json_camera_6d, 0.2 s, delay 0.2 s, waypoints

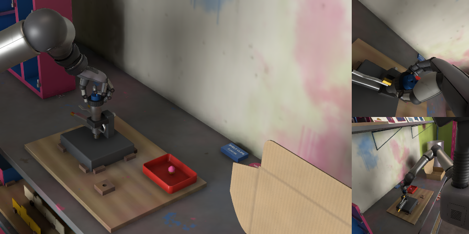R -226 -52 1646, -5 86 51, 94 -13 32, 37, tips 13 15 105, 20 64 105, 5 65 105, -9 34 51. Base. Camera 1003, 4 -86 -51
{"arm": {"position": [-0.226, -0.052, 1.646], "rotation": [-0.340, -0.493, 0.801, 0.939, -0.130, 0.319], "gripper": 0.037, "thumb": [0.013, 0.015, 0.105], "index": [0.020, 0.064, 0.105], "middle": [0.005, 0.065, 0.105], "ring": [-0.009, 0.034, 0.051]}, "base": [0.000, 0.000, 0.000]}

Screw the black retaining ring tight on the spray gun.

{"arm": {"position": [-0.225, -0.052, 1.646], "rotation": [0.584, -0.393, 0.710, 0.810, 0.334, -0.482], "gripper": 0.023, "thumb": [0.014, 0.026, 0.103], "index": [0.019, 0.060, 0.104], "middle": [0.005, 0.059, 0.104], "ring": [-0.009, 0.035, 0.048]}, "base": [0.000, 0.000, 0.000]}
